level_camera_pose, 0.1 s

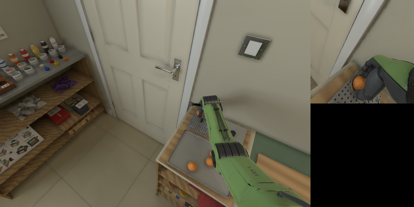R 270 705 571, 0 100 0, 32 0 95, 42, tips 15 18 124, 24 75 125, 7 76 125, -10 40 66. Base. Camera 741, 0 74 67, 100 0 0
R568676393500600500532500595042t500500500i500500500m500500500r500500500 B500500500

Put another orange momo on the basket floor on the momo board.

R568672393500600501533499595047t500498500i500502500m500501500
